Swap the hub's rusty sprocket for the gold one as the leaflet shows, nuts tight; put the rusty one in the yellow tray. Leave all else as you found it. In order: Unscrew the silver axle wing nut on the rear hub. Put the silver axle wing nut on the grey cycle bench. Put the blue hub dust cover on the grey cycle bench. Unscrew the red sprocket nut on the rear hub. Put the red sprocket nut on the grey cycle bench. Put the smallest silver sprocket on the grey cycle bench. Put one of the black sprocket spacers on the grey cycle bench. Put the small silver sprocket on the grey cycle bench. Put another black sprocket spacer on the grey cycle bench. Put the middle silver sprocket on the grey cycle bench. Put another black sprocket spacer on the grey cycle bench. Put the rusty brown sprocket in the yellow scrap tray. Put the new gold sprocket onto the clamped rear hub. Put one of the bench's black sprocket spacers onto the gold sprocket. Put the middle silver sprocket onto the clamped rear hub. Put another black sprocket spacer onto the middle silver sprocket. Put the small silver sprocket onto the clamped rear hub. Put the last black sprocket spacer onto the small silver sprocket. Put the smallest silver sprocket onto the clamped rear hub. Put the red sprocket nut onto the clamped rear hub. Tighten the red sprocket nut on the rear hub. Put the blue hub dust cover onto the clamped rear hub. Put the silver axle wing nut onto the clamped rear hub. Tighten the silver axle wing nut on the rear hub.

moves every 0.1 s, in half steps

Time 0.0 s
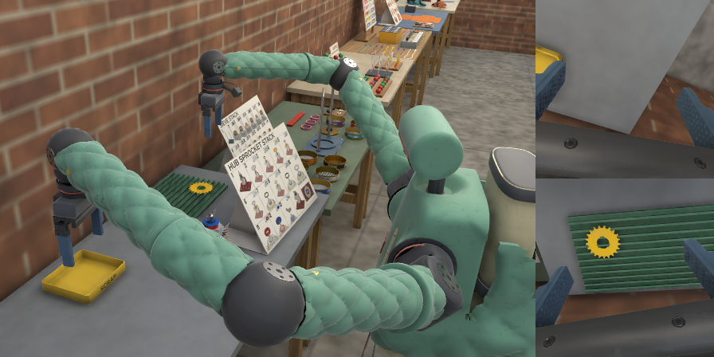C526 R464663662500600500480500402110e577626718 L414661483500600500480500402110e509624399

R502498500 L502498500
R502494500 L502494500
R502484500e486488495 L502484500e489488511
R502470500e488472495 L504470500e489474511
R504456500e488460495 L504456500e489462511
R504446500e486458495 L504446500e489458511
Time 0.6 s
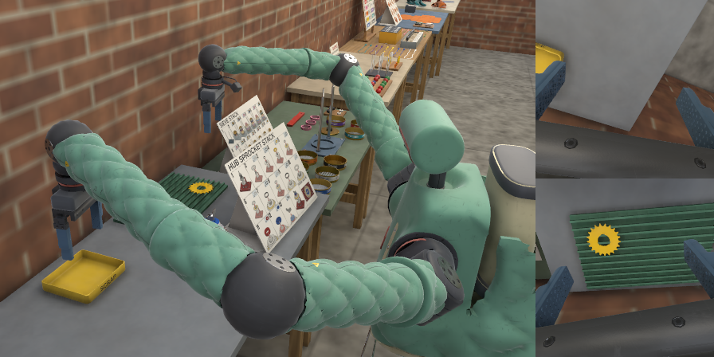C526 R464659662500600500480500402110e577621717 L414657483500600500480500402110e509620399

R502442498e486456495 L502442500e487454513
R502450498e485456493 L502448500e489456513
R502456500e486458495 L502456500e489460511
R502454500e486458495 L502454500e489460511
R502456500e486460495 L502456500e489460511
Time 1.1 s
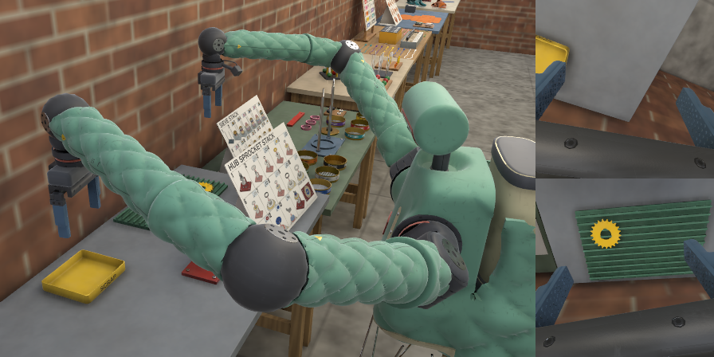C526 R464646662500600500480500402110e577610717 L415645483500600500480500402110e509608399

R502456500e486460495 L504454500e489460511
R504458500e486462495 L504458498e489462511
R504458500e486460495 L502456500e487462511
R502456500e486458495 L502456500e487460511
R502454500e486456495 L502454500e487458511
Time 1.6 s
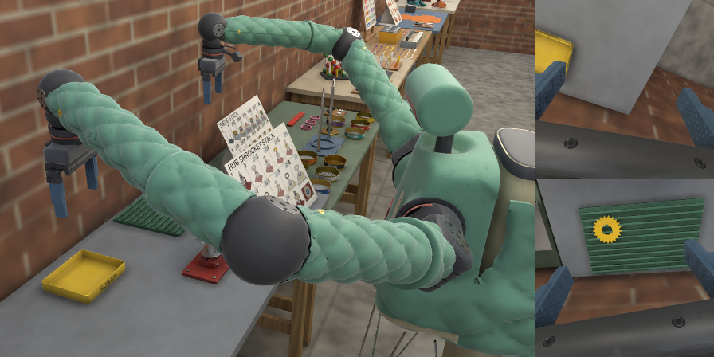C526 R464634662500600500480500402110e577599717 L414632483500600500480500402110e509597399

R502452500e486456495 L504452500e489456511
R504458500e486458495 L504458500e489458511
R504466500e486462497 L504466500e489462509
R502482500e486478497 L502482500e487478511
hold
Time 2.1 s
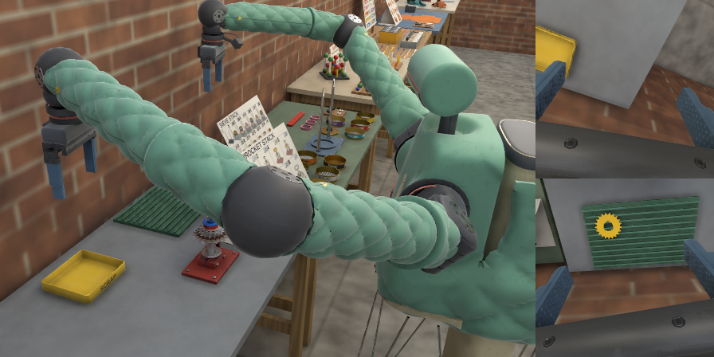C526 R465625662500600500480500402110e577589718 L415624483500600500480500402110e509587399

R502498500
hold
hold
hold
B502498500
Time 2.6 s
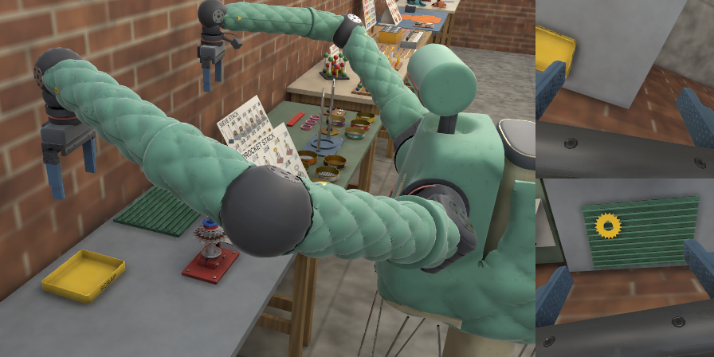C526 R464625662500600500480500402110e577589718 L414624483500600500480500402110e509587399

B508492500
B516485500
B522479500
B526475500
B527475501
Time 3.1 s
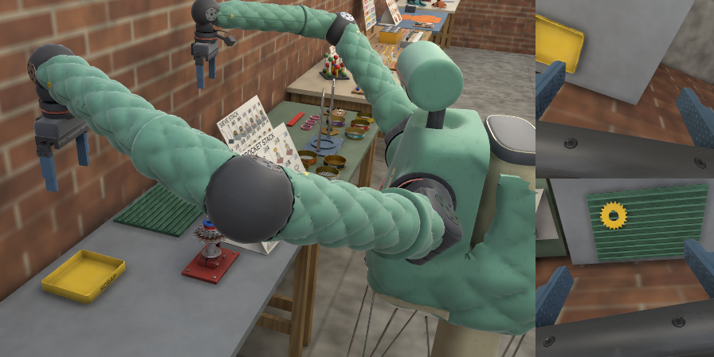C526 R457626672500600500480500402110e570589728 L407624493500600500480500402110e501587410

B524477500
B518482500
B510490500
hold
hold
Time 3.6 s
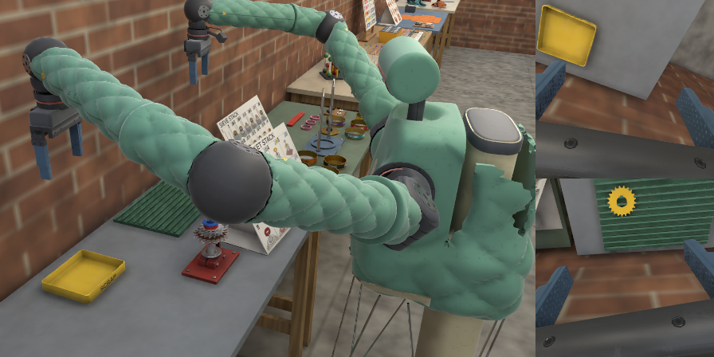C526 R452625681500600500480500402110e565589736 L402624501500600500480500402110e497587416

hold
hold
hold
hold
hold
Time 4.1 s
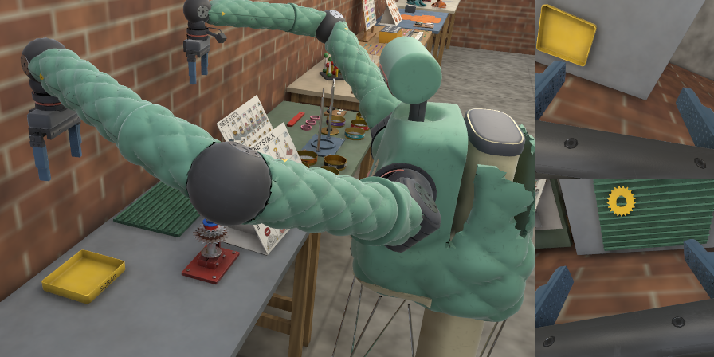C526 R451626680500600500480500402110e564589736 L401624501500600500480500402110e496587418

hold
hold
hold
R509498507 L509504507
R515498519 L517510517500502500460
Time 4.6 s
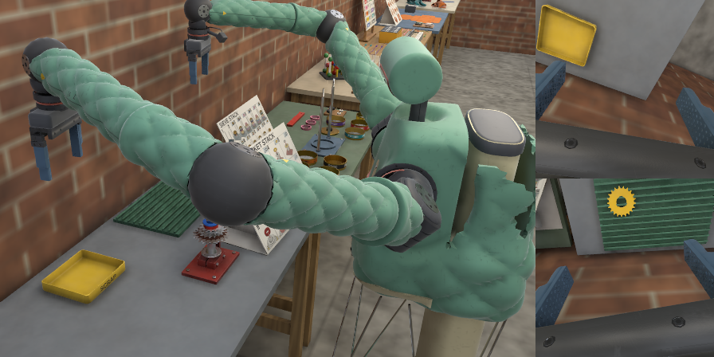C526 R452625680500600500480500402110e565589737 L402624501500600500480500402110e496587417

R531498538 L535518534500502500460
R546498555 L552526548500502500460
R560496572e550530528 L565534559500504500469e489500511
R566496583e558532530 L569540569500506500500e487498515
R569496585e562538529 L572544573e481500519
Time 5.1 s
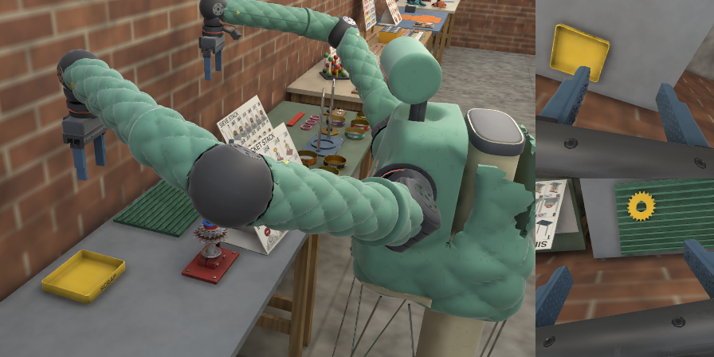C526 R464625695500600500480500402110e578596744 L415632514500600500477499403066e496587417

R571500585e560544530 L572550573500504500500e480502522
R566498583e558544526 L571550569502506500500e478500524
R566498583e556544522 L571550567e476500526
R568496581e556544520 L571548567502504498500e472498532
R568496581e553544516 L571550569500506498500e469498538
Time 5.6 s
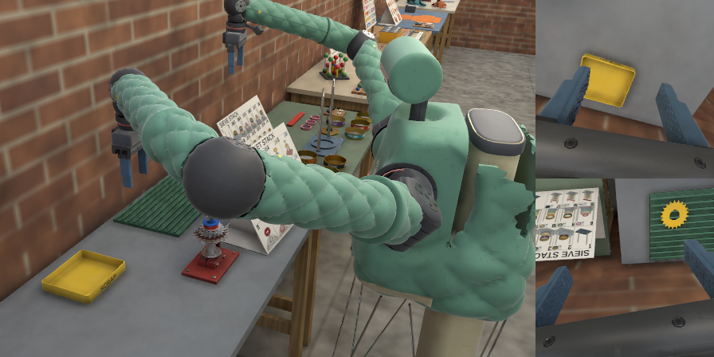C526 R481626718500600500480500402110e598609751 L433646533500600500473500404066e493587421

R560496572 L569548567e467498541
R551496560 L571552567502504500500e465498545
R535494539 L569550565502504500500e465496547
R524494522 L571554567502506500500e462496555
R511496509 L567554565502506500500e460498561
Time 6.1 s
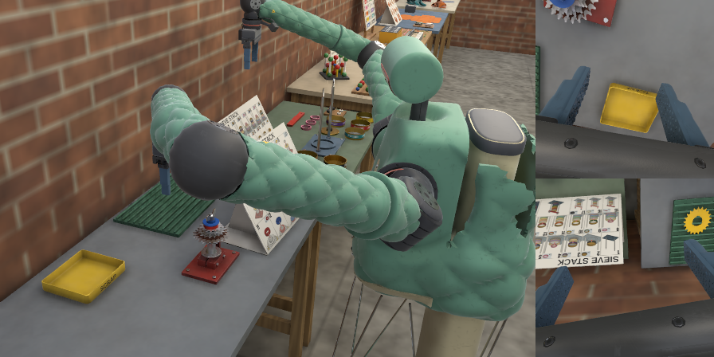C526 R493626733500600500480500402110e608618754 L451660552500600499469499405066e486585431

L567556565e459498563
L569560565500504500500e455500570
L565558559500506500500e455504574
R504496496 L556558552e457510571
L545556541502504500500e462514559
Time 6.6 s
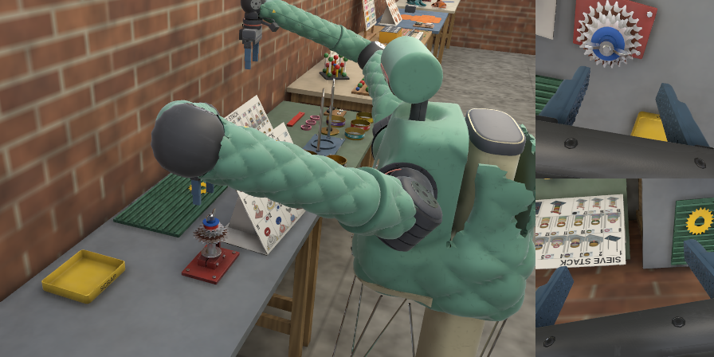C526 R493626733500600500480500402110e608618754 L467675567500600499465499406066e476584448

L528544522e473516540
L513528507
L504512500
hold
hold
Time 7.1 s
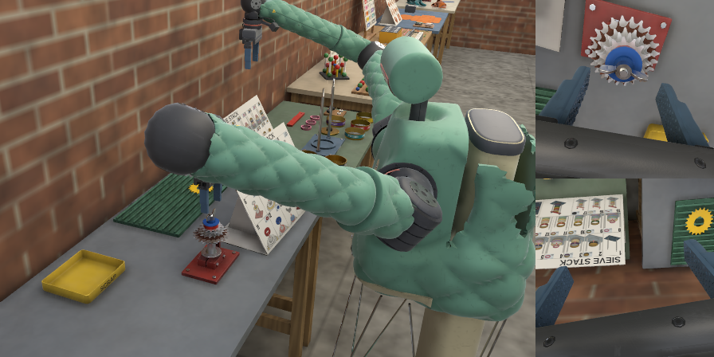C526 R493625733500600500480500402110e608618754 L471683572500600500464500407066e473586452

L502498498
hold
hold
R502494496
R504492494 L502496494
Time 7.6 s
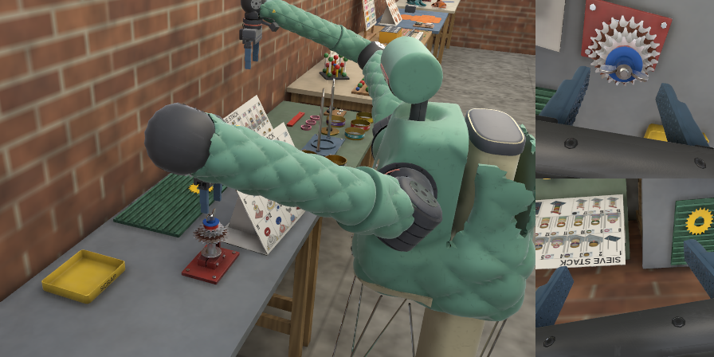C526 R493625733500600500480500402110e608618754 L471683572500600500464500407066e473586452

hold
hold
hold
L503500492
L507502483
L512508473
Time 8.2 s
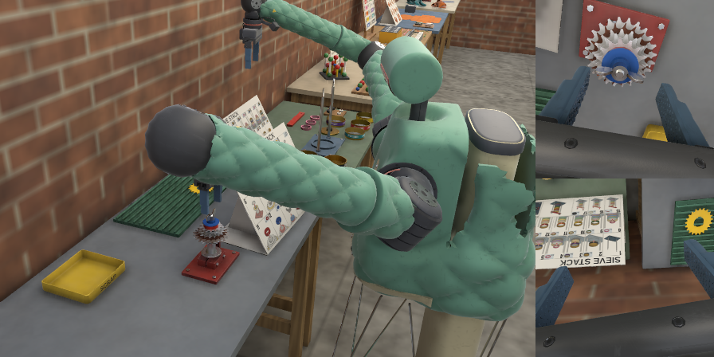C526 R493625733500600500480500402110e608618754 L472684570500600500464500407066e474586451

L514514469
L510524475
L507530487
L504528496e485514515
L498520500e487508517
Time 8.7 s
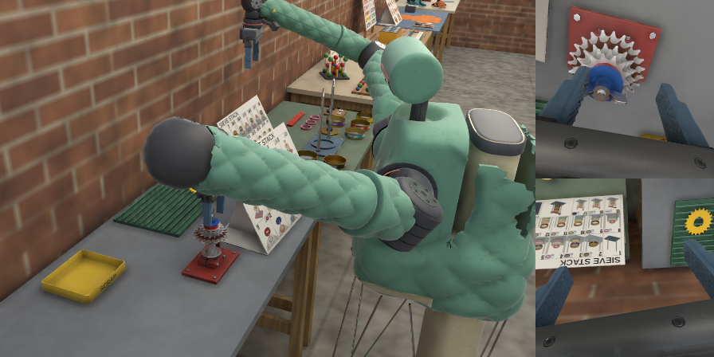C526 R493625733500600500480500402110e608618754 L474690566500600500464500407066e473590448

L485508509500496500500
L471502518500494500500
L461498513500492500500
L456498501500490500500
L460498481500490500500
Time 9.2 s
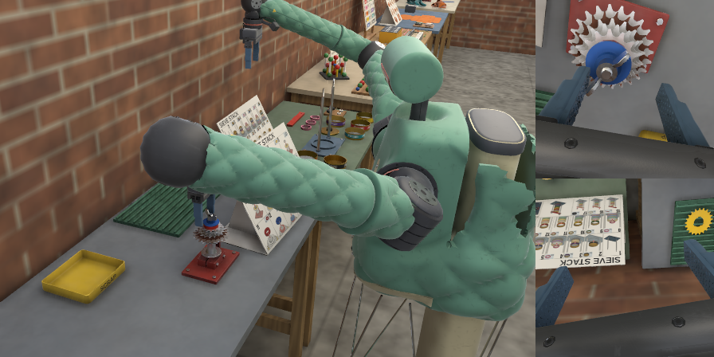C526 R493625733500600500480500402110e608618754 L466692568501600499469499405066e471591450

L472496468502492502500e508506477
L491496457502492502500
L509494453500490502500
L527496456498490500500
L540496467500492500500
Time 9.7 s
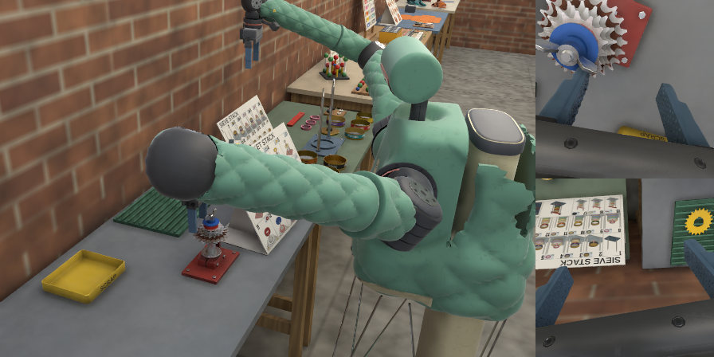C526 R493625733500600500480500402110e608618754 L464691559500600500477500403067e475592441

L551498482500492500500e506494496
L552498498500492500500e499488514
L549498516500492500500
L538496529500492500500
L519496539500492498500
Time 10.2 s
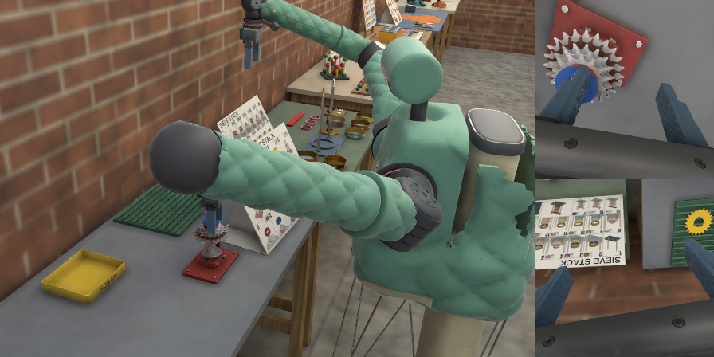C526 R493625733500600500480500402110e608618754 L475691559500600500484500401066e476589443

L501498540500492498500
L481498536500492500500
L466498525500492500500e482502533
L457498509502492500500e489506517
L455498493502490500500
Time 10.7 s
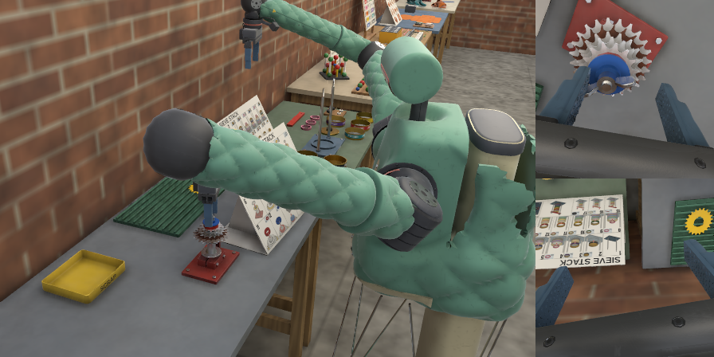C526 R493625733500600500480500402110e608618754 L470691568501600499492499400066e472588451

L462498475502490502500
L475498462500492502500
L493496456500492500500
L513496457500490500500
L531496462500490500500
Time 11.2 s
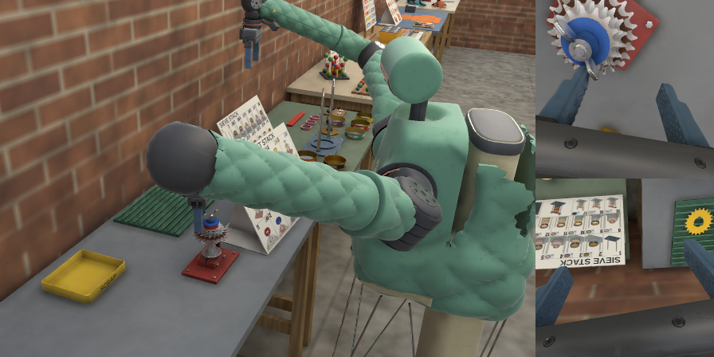C526 R493625733500600500480500402110e608618754 L465691560501600500500500400067e476590442

L546498472500492500500e511492487
L551498488498492500500e503486508
L555496506498492500500
L546498523500492500500
L533498536500492500500
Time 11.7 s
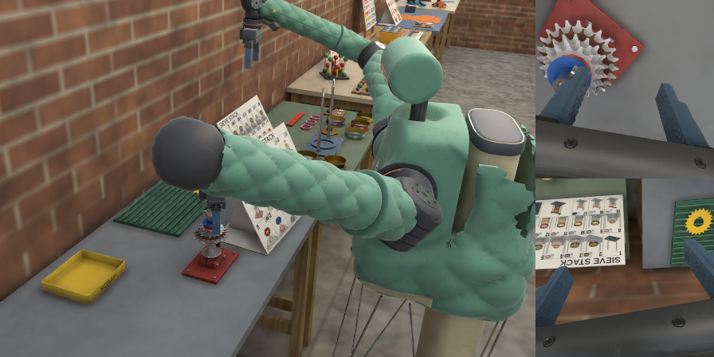C526 R493625733500600500480500402110e608618754 L477691559500600500509500400066e477587443

L513498541500492500500
L495498540500492500500
L478498530502492500500e481502540
L463496519502492500500e486504527
L456496501502492500500e493510509
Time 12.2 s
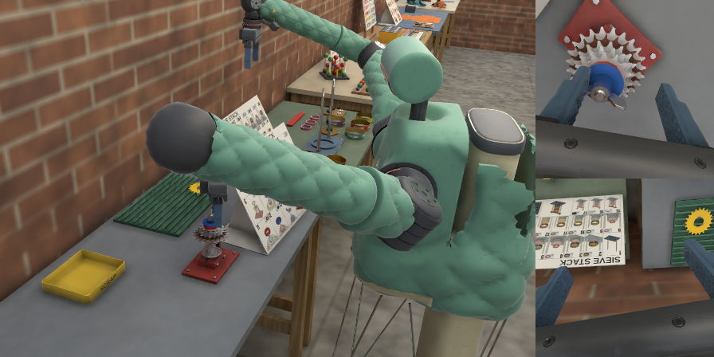C526 R493625733500600500480500402110e608618754 L474691568500600500516500401066e473585452

L455496487500490500500
L466498470500490500500
L479496459500492500500
L499498456500492502500
L513496459500492502500
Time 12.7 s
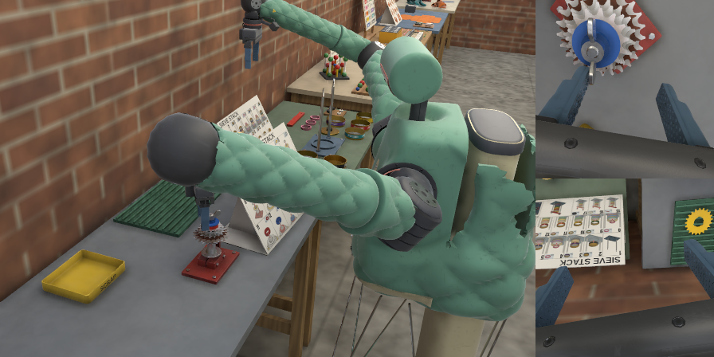C526 R493625733500600500480500402110e608618754 L467691561500600500524500403067e476588445

L516498473500494500500
hold
hold
hold
hold
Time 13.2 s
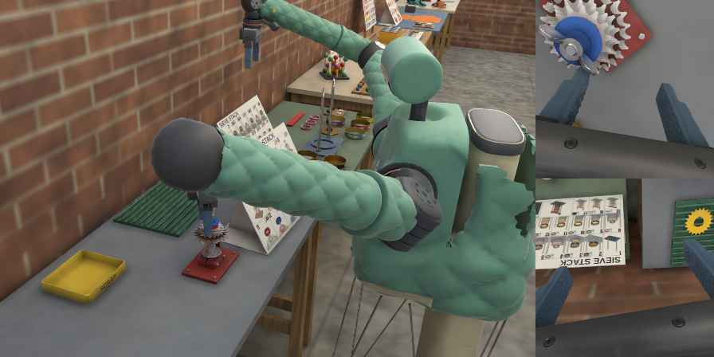C526 R493625733500600500480500402110e608618754 L469691558500600500526500404066e477588442

L523496492500496500500e500494504
L543496489500494500500e502492502
L554496498500492500500e499488512
L551496512500492500500e490488529
L542498529500492500500e481488546
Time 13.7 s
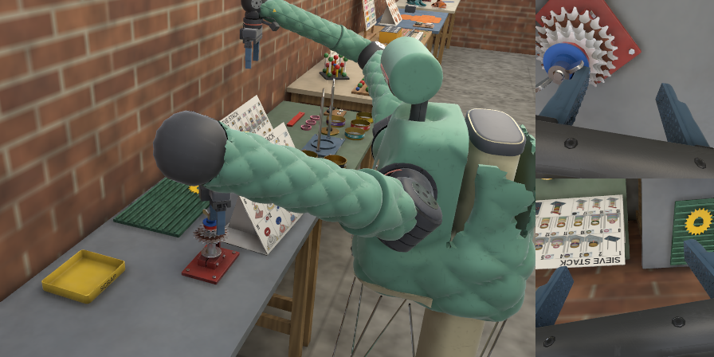C526 R493625733500600500480500402110e608618754 L476691558500600500531500405066e478585443

L529498540500492500500e476490556
L507498544500492500500e474494556
L489498539502492500500e478500548
L472498526502492500500
L461498513502492500500
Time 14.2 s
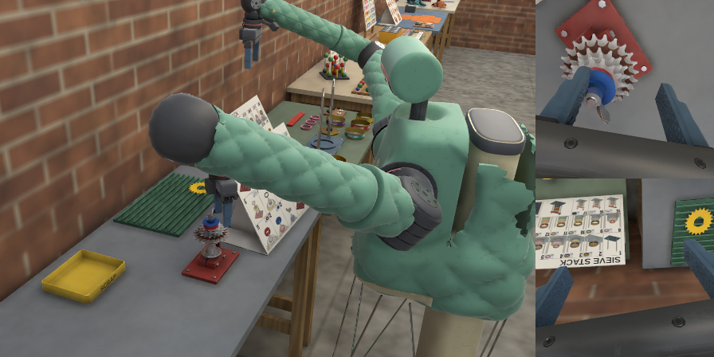C526 R493625733500600500480500402110e608618754 L478691568500600500539499408066e474582454

L456496495500492500500
L458496479500490500500
L469498464500490500500
L483498457502492500500e512508467
L505498456500492502500e516500467
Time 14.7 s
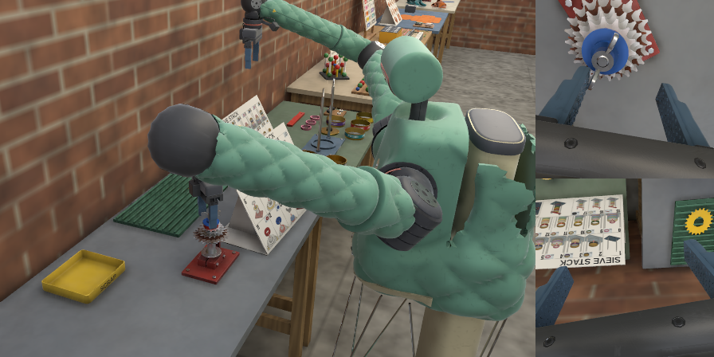C526 R493625733500600500480500402110e608618754 L469691563501600500546500411067e476585448

L523496460500490502500e514500475
L538496473500490500500e509498487
L547496488500492500500
L553498506498492500500
L550498520498492500500
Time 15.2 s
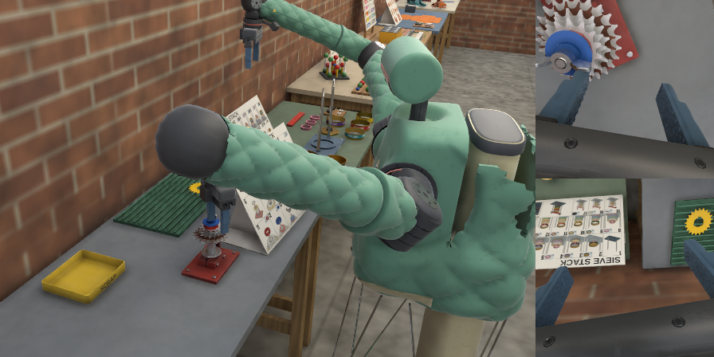C526 R493625733500600500480500402110e608618754 L478691559500600500553500415067e479582444

L537498535500492498500
L523498544500492498500
L503498544502492500500
L485498537502492500500e481498546
L474498524502494500500
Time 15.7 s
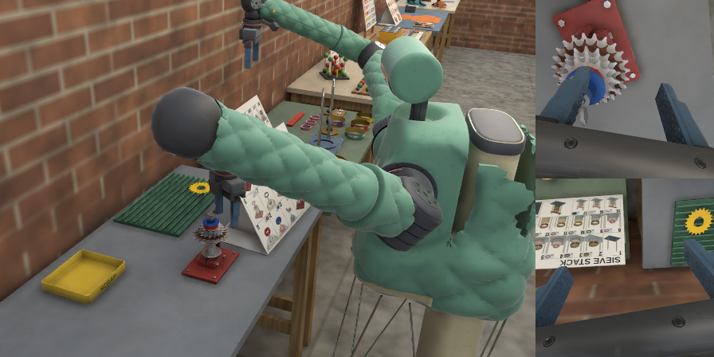C526 R493625733500600500480500402110e608618754 L482691568500600500560500420066e475580456

L473496512500494500500
L478498502
L482498499
L481498507
L479496518
